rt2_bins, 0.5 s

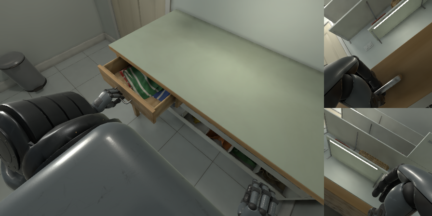R 331 -139 783, 95 19 -24, 23 5 97, 21, tips 17 28 124, 25 66 125, 6 66 124, -14 65 121. L 289 506 712, 82 -1 -57, -57 -1 -82, 0, tips 16 -39 122, 24 -48 123, 6 -48 122, -13 -49 120. Base. Head 43 57. Camera 101 48 1314, 40 37 -84, 68 -73 0

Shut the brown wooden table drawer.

0 128 128 128 128 128 128 199 128 128 128 128 128 128 128 128 128 128 128 128 170 128 128 128 128 128 255 128 128 128 128 128 128 128 128 128 128 128 128 128 128 128 128 128
